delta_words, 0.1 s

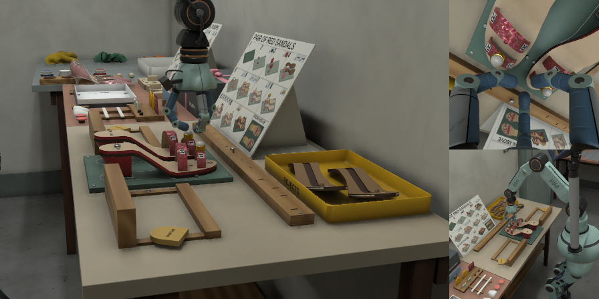R -63 291 1204, 0 100 0, -40 0 92, 22, tips 0 -19 132, 16 10 133, -16 10 133. Base. Camera 377, 0 27 96, 100 -1 0

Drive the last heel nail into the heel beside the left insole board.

R right 43 down 6 away 30 ccw 11t500500500i500500500m500500500 B500500500
